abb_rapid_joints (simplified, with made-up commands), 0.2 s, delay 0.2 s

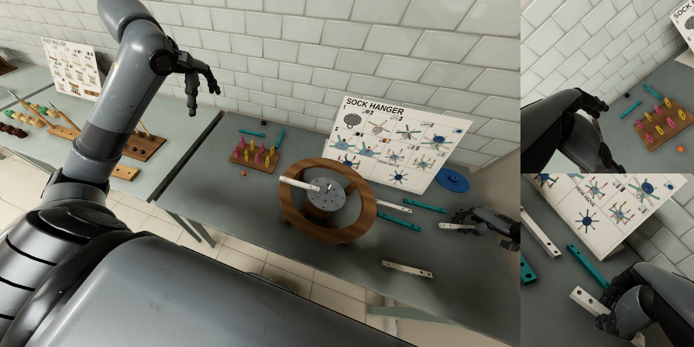R joints 8 52 2 73 72 -55 -34, 556 -557 840, 4 1 -100, 96 26 4, 12, tips 17 33 124, 25 61 124, 6 61 125, -13 41 58. L joints 16 58 12 132 57 -101 32, 500 338 1158, 0 0 -100, -100 1 0, 96, tips 17 13 122, 29 -106 123, 6 -107 125, -13 -40 67. Torso joints 701. Base. Camera 119 25 1446, 55 20 -81, 35 -94 0
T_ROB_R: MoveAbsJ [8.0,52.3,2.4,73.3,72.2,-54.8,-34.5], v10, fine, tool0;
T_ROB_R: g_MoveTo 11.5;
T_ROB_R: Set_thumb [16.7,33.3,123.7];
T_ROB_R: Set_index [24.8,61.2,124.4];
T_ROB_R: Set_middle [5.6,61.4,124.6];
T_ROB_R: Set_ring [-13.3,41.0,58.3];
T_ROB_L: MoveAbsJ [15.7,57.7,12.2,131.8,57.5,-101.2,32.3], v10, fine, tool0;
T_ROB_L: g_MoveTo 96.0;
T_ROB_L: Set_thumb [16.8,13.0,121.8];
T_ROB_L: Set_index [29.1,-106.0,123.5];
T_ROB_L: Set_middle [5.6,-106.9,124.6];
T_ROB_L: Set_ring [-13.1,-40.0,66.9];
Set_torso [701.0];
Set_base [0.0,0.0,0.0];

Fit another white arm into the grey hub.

T_ROB_R: MoveAbsJ [5.2,57.1,5.3,90.2,74.8,-64.0,-29.2], v400, fine, tool0;
T_ROB_R: g_MoveTo 0.0;
T_ROB_R: Set_thumb [17.8,44.4,120.0];
T_ROB_R: Set_index [24.8,55.5,122.6];
T_ROB_R: Set_middle [5.6,56.6,122.9];
T_ROB_R: Set_ring [-13.3,42.0,56.3];
T_ROB_L: MoveAbsJ [15.7,57.7,12.2,131.8,57.4,-101.2,32.2], v10, fine, tool0;
T_ROB_L: Set_thumb [16.8,12.6,122.0];
T_ROB_L: Set_index [29.1,-105.9,123.5];
T_ROB_L: Set_ring [-13.0,-40.1,67.3];
